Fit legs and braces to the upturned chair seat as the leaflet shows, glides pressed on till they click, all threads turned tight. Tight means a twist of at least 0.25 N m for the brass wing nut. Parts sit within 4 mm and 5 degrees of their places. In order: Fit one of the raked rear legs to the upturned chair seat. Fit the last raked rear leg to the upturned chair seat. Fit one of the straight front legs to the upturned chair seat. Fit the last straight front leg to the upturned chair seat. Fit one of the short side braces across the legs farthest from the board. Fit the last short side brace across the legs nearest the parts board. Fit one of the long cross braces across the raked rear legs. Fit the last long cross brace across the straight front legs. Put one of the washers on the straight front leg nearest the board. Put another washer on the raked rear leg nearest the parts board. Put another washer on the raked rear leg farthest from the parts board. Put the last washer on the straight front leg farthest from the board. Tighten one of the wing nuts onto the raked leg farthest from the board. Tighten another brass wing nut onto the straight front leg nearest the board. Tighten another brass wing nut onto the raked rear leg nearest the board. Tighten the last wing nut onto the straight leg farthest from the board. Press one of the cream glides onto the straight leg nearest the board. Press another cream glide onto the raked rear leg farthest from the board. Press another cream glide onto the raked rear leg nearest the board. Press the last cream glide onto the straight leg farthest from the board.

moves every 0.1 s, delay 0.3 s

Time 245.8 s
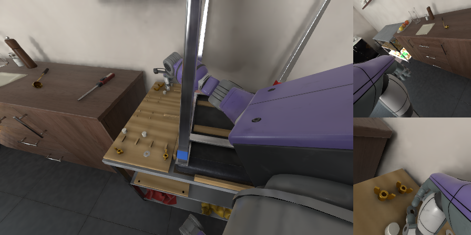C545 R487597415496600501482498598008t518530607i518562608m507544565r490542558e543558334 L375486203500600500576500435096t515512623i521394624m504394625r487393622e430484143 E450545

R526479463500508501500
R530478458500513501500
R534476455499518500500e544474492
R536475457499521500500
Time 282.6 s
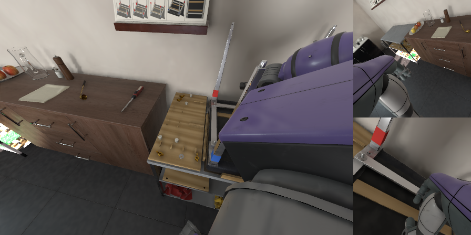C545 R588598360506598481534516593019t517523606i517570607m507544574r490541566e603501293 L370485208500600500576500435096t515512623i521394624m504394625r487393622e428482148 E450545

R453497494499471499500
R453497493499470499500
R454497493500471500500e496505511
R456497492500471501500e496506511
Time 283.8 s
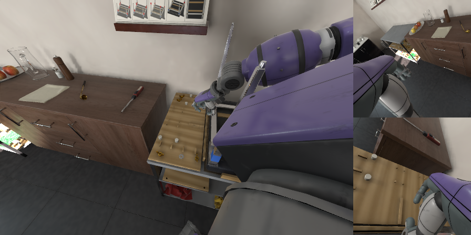C545 R532595352522598500421518558019t517523606i517570607m507544574r490541566e596504307 L370485208500600500576500435096t515512623i521394624m504394625r487393622e428482148 E450545

R471504478496470506500
R476507476495471506500
R479511472495471505500
R483518469495472505500
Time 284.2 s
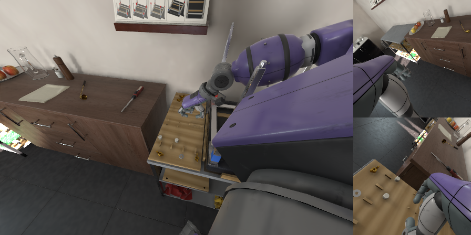C545 R517595345513599505403512520019t517523606i517570607m507544574r490541566e594509312 L370485208500600500576500435096t515512623i521394624m504394625r487393622e428482148 E450545

R487526466494472504500
R493539466495475503500
R498550469497479501500
R501550479498486500500
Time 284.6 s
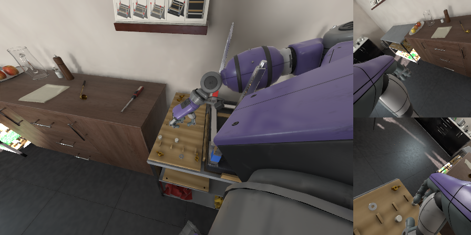C545 R507599333504600502403504478019t517523606i517570607m507544574r490541566e591518318 L370485208500600500576500435096t515512623i521394624m504394625r487393622e428482148 E450545

R501540490499493500500
R501523496
R500508499
hold
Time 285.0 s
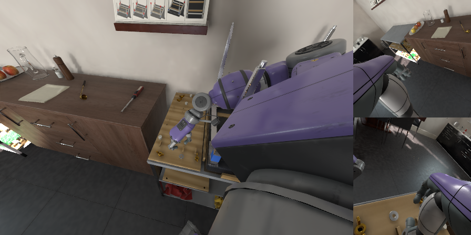C545 R505618321502600497414500450019t517523606i517570607m507544574r490541566e585530325 L370485208500600500576500435096t515512623i521394624m504394625r487393622e428482148 E450545

hold
R500500500
hold
R501503497
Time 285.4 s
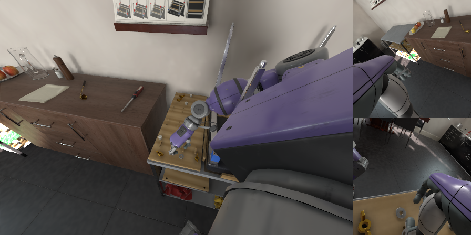C545 R505624320502600497415500448019t517523606i517570607m507544574r490541566e583533326 L370485208500600500576500435096t515512623i521394624m504394625r487393622e428482148 E450545

R502509492500500501500
R502514490499501502500
R502515494
R500512499
R500510500
R500507500
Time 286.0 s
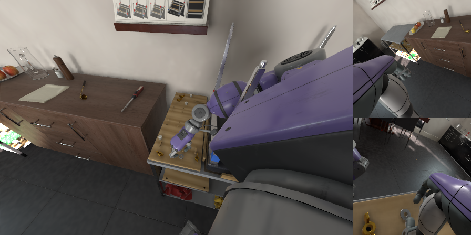C545 R506627317500600496414499449019t517523606i517570607m507544574r490541566e583535326 L370485208500600500576500435096t515512623i521394624m504394625r487393622e428482148 E450545

R500505500
R500503500
R500502500
hold
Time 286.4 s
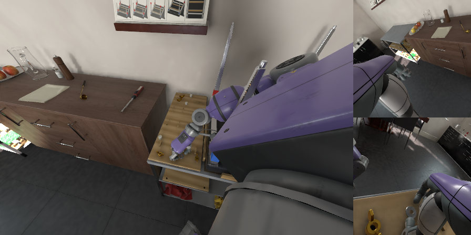C545 R506631317500600496414498449019t517523606i517570607m507544574r490541566e582537327 L370485208500600500576500435096t515512623i521394624m504394625r487393622e428482148 E450545

hold
Rt500505500i500495500
hold
Ri500495500
Ri501495500
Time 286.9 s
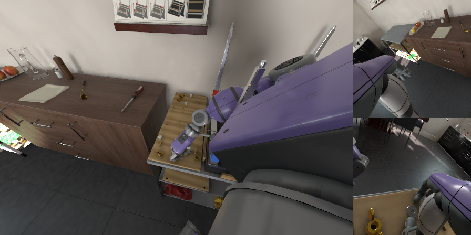C545 R506632317500600496414498449019t517523606i517570607m507544574r490541566e581538327 L370485208500600500576500435096t515512623i521394624m504394625r487393622e428482148 E450545

Rt501502500i501495500
Rt501502500i501495500
Rt500503500i500495500
Rt500501500i500499500
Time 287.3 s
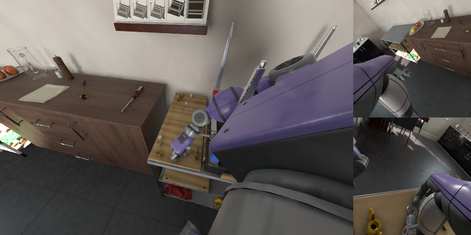C545 R506632317500600496414498449010t517528606i518563608m507544574r490541566e581538327 L370485208500600500576500435096t515512623i521394624m504394625r487393622e428482148 E450545

Rt500503498i500497498m500500498r500500498
Rm500500497r500500497
Rt500504498i501495498m500500497r500500497
Rm500500497r500500497
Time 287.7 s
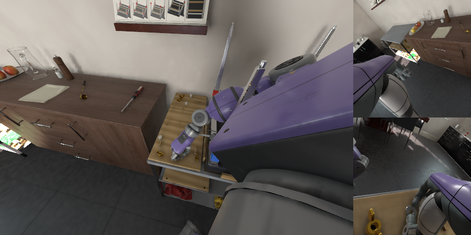C545 R506632317500600496414498449009t517529607i518562608m507544574r490541566e581537327 L370485208500600500576500435096t515512623i521394624m504394625r487393622e428482148 E450545

hold
Rm500500497r500500497
hold
Rm500500497r500501497
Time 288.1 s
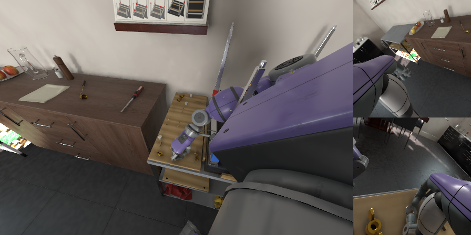C545 R506632317500600496414498449008t518530607i518562608m507544570r490541562e581537327 L370485208500600500576500435096t515512623i521394624m504394625r487393622e428482148 E450545

hold
R500497500
R500491500
R499485503m500501499r500501499
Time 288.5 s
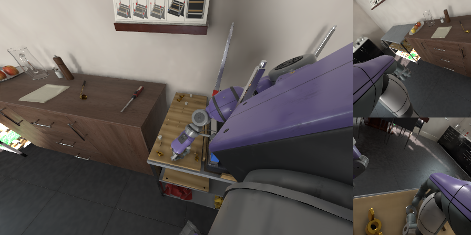C545 R506632317500600496414498449008t518530607i518562608m507544566r490541558e581537327 L370485208500600500576500435096t515512623i521394624m504394625r487393622e428482148 E450545

R498481509500502500500
R496478518501506499500
R496475527502511498500
R497472536504517497500
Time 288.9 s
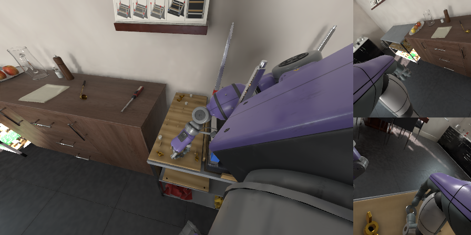C545 R506628318500600496414498449009t518530607i518563609m507545565r490542557e582535326 L370485208500600500576500435096t515512623i521394624m504394625r487393622e428482148 E450545

R499473542505523495500
R502475544506526494500
R506480542505527493500
R509484540505528493500
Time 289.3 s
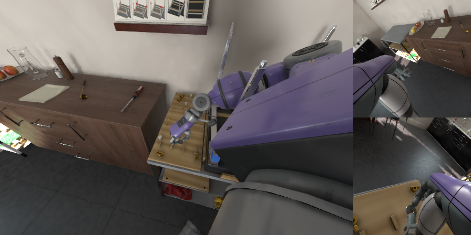C545 R505617330503600500406503467009t518530607i518563609m507545565r490543557e585530325 L370485208500600500576500435096t515512623i521394624m504394625r487393622e428482148 E450545

R511487537504528492500
R513489535503529492500
R516492532502529492500
R518494529501528493500
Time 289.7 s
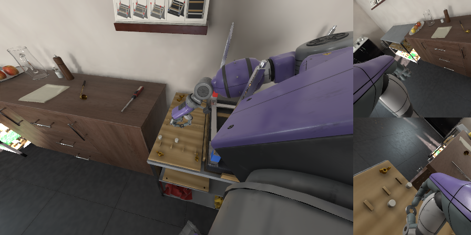C545 R508609348514599504401514506009t518530607i518563609m507545565r490543557e587525323 L370485208500600500576500435096t515512623i521394624m504394625r487393622e428482148 E450545

R520495527501529493500
R522497524500529493500
R524499522499529494500
R526500519499528495500
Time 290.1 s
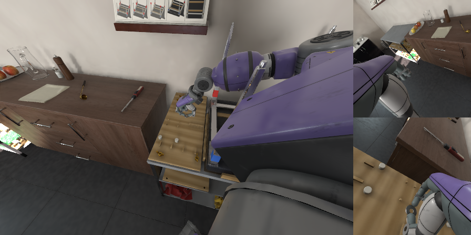C545 R516605361526597497414524545009t518530607i518563609m507545565r490543557e587524323 L370485208500600500576500435096t515512623i521394624m504394625r487393622e428482148 E450545

R528500516499529496500
R529501513499529497500
R531502511499529498500
R533502509499529498500e505495495
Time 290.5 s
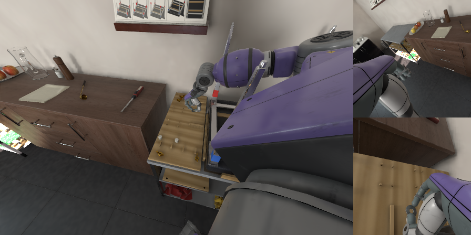C545 R526605369529594484443531576009t518530607i518563609m507545565r490543557e586524323 L370485208500600500576500435096t515512623i521394624m504394625r487393622e428482148 E450545

R535503506500529499500e507494493
R536503503500528500500
R536503499501528501500
R538503496502529500500
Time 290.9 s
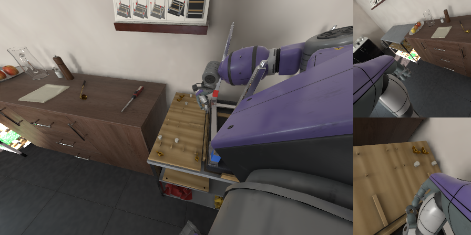C545 R539605373522593471480534592009t518530607i518563609m507545565r490543557e588521322 L370485208500600500576500435096t515512623i521394624m504394625r487393622e428482148 E450545

R538503493502528500500
R540503491503528501500
R540503487504528501500
R540503484504528500500
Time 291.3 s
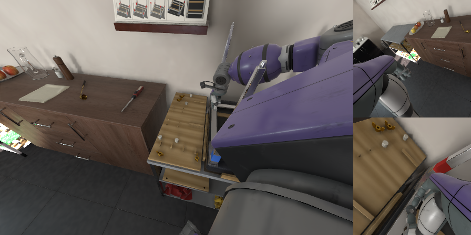C545 R554607372508594466519532593009t518530607i518563609m507545565r490543557e591517318 L370485208500600500576500435096t515512623i521394624m504394625r487393622e428482148 E450545

R541502481505528499500e509484483
R543502478505528498500e509487483
R542502475505527498500
R542501472506527498500
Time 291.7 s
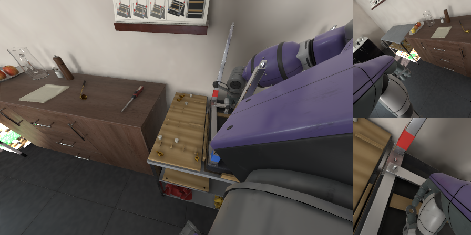C545 R571608366494596471555527579009t518530607i518563609m507545565r490543557e594509312 L370485208500600500576500435096t515512623i521394624m504394625r487393622e428482148 E450545

R543500468506528497500
R543500465505527496500
R545500461505528495500
R546498457505528495500e507489478
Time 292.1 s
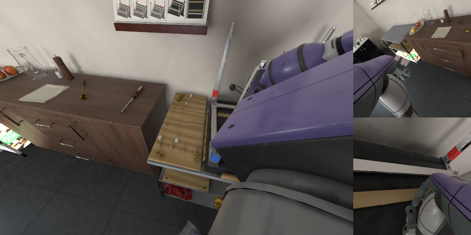C545 R588609356487598484582519553009t518530607i518563609m507545565r490543557e597503305 L370485208500600500576500435096t515512623i521394624m504394625r487393622e428482148 E450545

R545497455504527495500e507490477
R545496452504527494500t499502499i501493497e505490478
R543496449503526494500e504490478
R540495449502523494500e504491478
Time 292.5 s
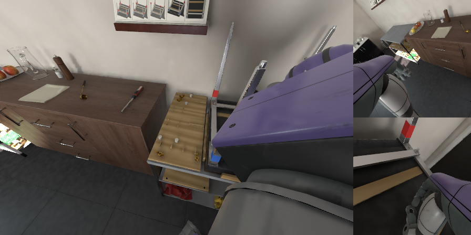C545 R607608339490599496598511518009t518530607i518563609m507545565r490543557e600497296 L370485208500600500576500435096t515512623i521394624m504394625r487393622e428482148 E450545

R538494449501521495500
R533494453500518496500
R528495459500515497500
R521497468500510498500
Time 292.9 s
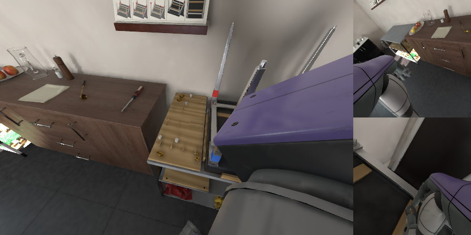C545 R625607318498600503598503482009t517529607i518562608m507545565r490543557e602493286 L370485208500600500576500435096t515512623i521394624m504394625r487393622e428482148 E450545

R514499478499506499500
R508500487499504500500
R503500494
hold
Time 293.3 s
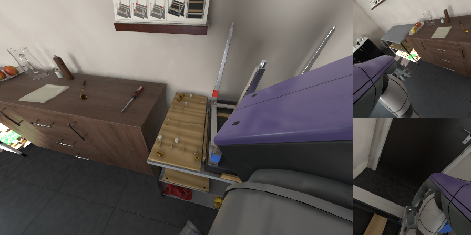C545 R636605302502600504593500464009t517529607i518562608m507545565r490543557e602490279 L370485208500600500576500435096t515512623i521394624m504394625r487393622e428482148 E450545

R500500500
hold
R500502500
R500505500
R501507500
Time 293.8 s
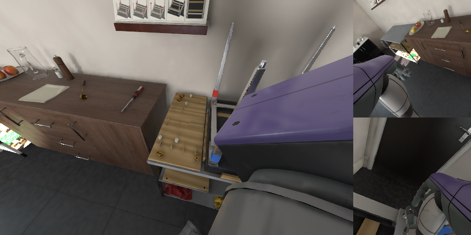C545 R637605300502600503592500461009t517529607i518562608m507545565r490543557e602490278 L370485208500600500576500435096t515512623i521394624m504394625r487393622e428482148 E450545

R501507500
R500505500
hold
hold
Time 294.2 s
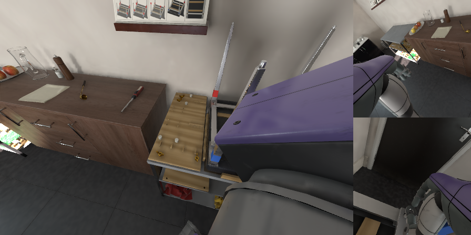C545 R637607300502600503592499461009t517529607i518562608m507545565r490543557e603491279 L370485208500600500576500435096t515512623i521394624m504394625r487393622e428482148 E450545

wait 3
R500501500t499504497
R500502500
R500502500t499503498i501495498
Rt500502498i501496498m500499501r500499501
R500501500m500499502r500499502
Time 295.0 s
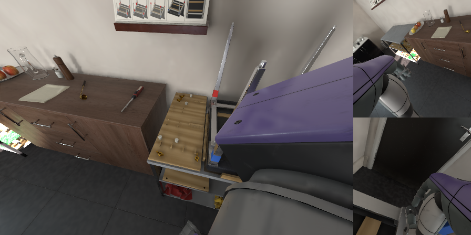C545 R637608300502600503592500461009t517529607i518562608m507545565r490543557e603492279 L370485208500600500576500435096t515512623i521394624m504394625r487393622e428482148 E450545

Rr500499503
R501501500m500500502
R501501500
R500502500
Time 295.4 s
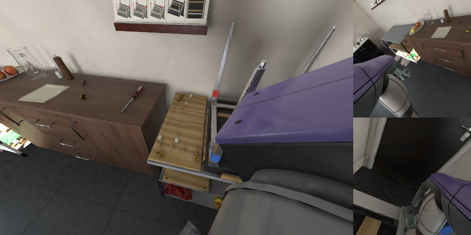C545 R637609300502600503592500461008t517530607i518562609m507544566r490542558e604493280 L370485208500600500576500435096t515512623i521394624m504394625r487393622e428482148 E450545

R499503500
R499504500
R500500500
hold
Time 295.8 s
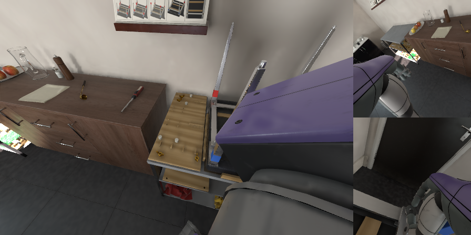C545 R638609299502600503592499461008t517530607i518562608m507544568r490541560e604493280 L370485208500600500576500435096t515512623i521394624m504394625r487393622e428482148 E450545

hold
hold
hold
hold
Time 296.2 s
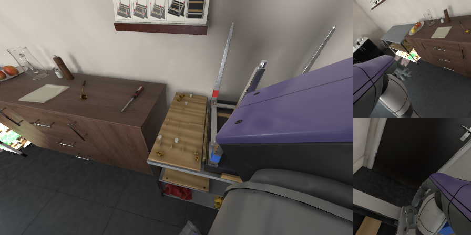C545 R638609299502600503592500461008t517530607i518562609m507544568r490541560e604493280 L370485208500600500576500435096t515512623i521394624m504394625r487393622e428482148 E450545

Rt499501499i501495498
hold
R500502500
R500503500m500500499
R500500500t499502499
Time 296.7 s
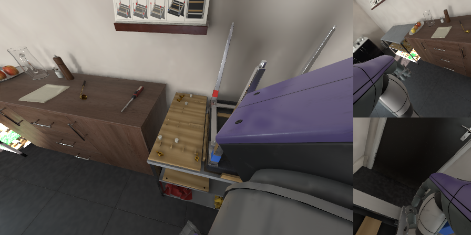C545 R638609299502600503592500461008t517530607i518562609m507544568r490541560e604493280 L370485208500600500576500435096t515512623i521394624m504394625r487393622e428482148 E450545

Ri500495498r500500499
Rm500500499
Rt500502498r500501499
hold
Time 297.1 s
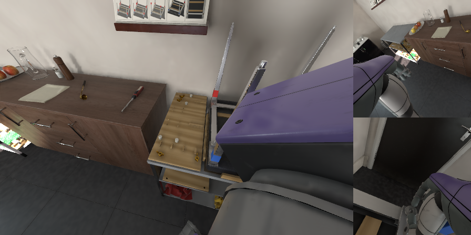C545 R638609299502600503592500461008t517530607i519562609m507544567r490541560e604493280 L370485208500600500576500435096t515512623i521394624m504394625r487393622e428482148 E450545

hold
hold
hold
R500501500
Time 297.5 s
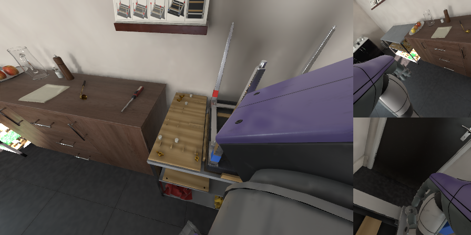C545 R638609299502600503592500461008t517530607i518562609m507544566r490542559e604493280 L370485208500600500576500435096t515512623i521394624m504394625r487393622e428482148 E450545

R500503500
R500504500t500503498i501494497m500500499r500500499
R500505500
R501505500
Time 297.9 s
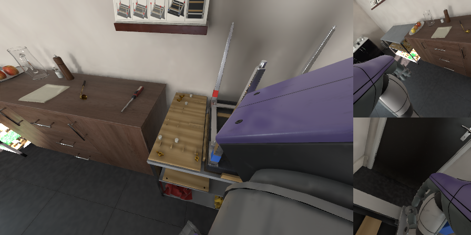C545 R638609299502600503592499461008t517530607i518562609m507544566r490542559e604493280 L370485208500600500576500435096t515512623i521394624m504394625r487393622e428482148 E450545

R501505500m500500499
R501505501
R500505501
R500504501
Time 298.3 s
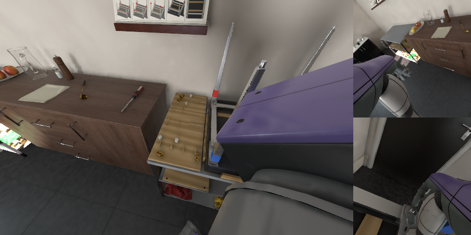C545 R637611299502600503592500461008t517530607i518562609m507544565r490542558e604495280 L370485208500600500576500435096t515512623i521394624m504394625r487393622e428482148 E450545

hold
R500501500
hold
hold
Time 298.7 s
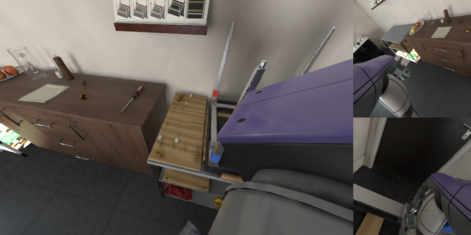C545 R637613300502600503592499461008t517530607i518562608m507544564r490542558e605496281 L370485208500600500576500435096t515512623i521394624m504394625r487393622e428482148 E450545

Rt500502499i501496499
Rt500501500i500499500
Rt500499500i500501500
Rt500498500i500502500
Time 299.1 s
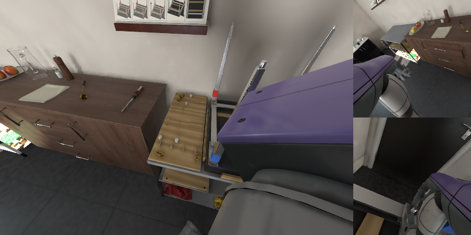C545 R638613300502600503592499461008t517530607i518562608m507544564r490542558e605496281 L370485208500600500576500435096t515512623i521394624m504394625r487393622e428482148 E450545

Rt500497500i500503500
Rt500497500i499504500
Rt499493500i498509500m500500503r500499502
Rt500493500i499509500m500500506r500499505
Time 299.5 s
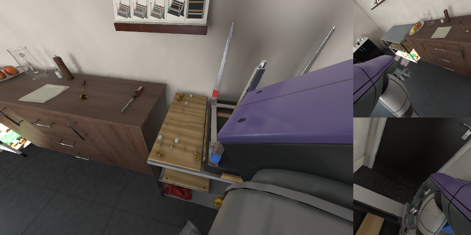C545 R638613300502600503592500461010t517529607i518563608m507544564r490542558e605496281 L370485208500600500576500435096t515512623i521394624m504394625r487393622e428482148 E450545

Rt500494500i499504500m500500506r500499506
Rm499500505r500499505
Ri500498500m499500504r500499503
hold
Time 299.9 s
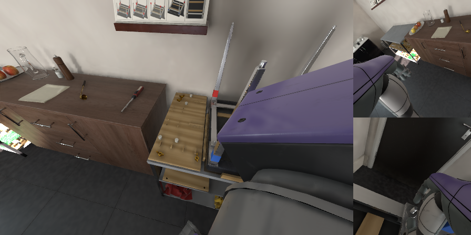C545 R637613299502600503592500461021t516521607i517572608m507544569r490541561e605496281 L370485208500600500576500435096t515512623i521394624m504394625r487393622e428482148 E450545

R501496501r500500501
R503485505500499500500t500501500
R506478515500495500500t500503500
R511481533498489500500
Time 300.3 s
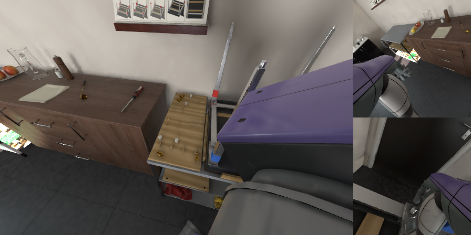C545 R637613300502600503592500461023t516520607i517571608m506544574r490540565e605496281 L370485208500600500576500435096t515512623i521394624m504394625r487393622e428482148 E450545

R514489549496484499500t500502500
R511493558495479498500
R505494561495476498500e496509523
R499493560496475498500
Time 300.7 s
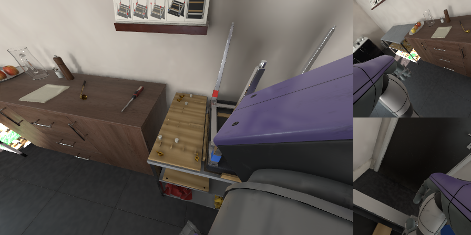C545 R641606309502600501596499471020t516522607i517571608m506544574r490540566e602492283 L370485208500600500576500435096t515512623i521394624m504394625r487393622e428482149 E450545

R494493558497474498500
R488493555499474499500
R484491551501475501500
R481487549502475503500
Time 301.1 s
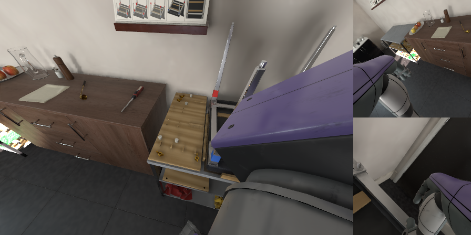C545 R643603334505600495600496506019t516523607i517571608m506544574r490540566e600495293 L370485208500600500576500435096t515512623i521394624m504394625r487393622e428482148 E450545

R483485541503479504500
R487484532503485505500
R493486521503491504500
R497491511
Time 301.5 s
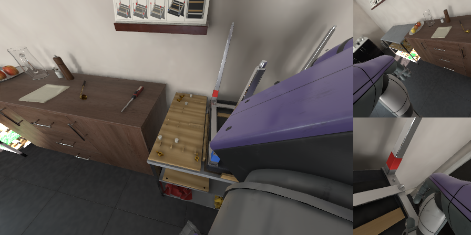C545 R636599355504600497591498541019t516523607i517571608m506544574r490540566e598496297 L370485208500600500576500435096t515512623i521394624m504394625r487393622e428482148 E450545

hold
R500500500500500500500
hold
hold
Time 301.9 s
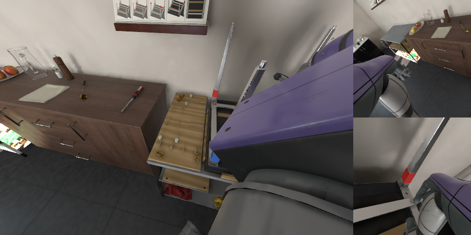C545 R633594363500600500586500551019t516523607i517571608m506544574r490540566e597494297 L370485208500600500576500435096t515512623i521394624m504394625r487393622e428482148 E450545

Ri500501501
Rt501497506i499506508
Rt501486516i498518516
Rt501474516i499528513
Rt500471508i500523506
Rt499480501
Rt497491499i500506499
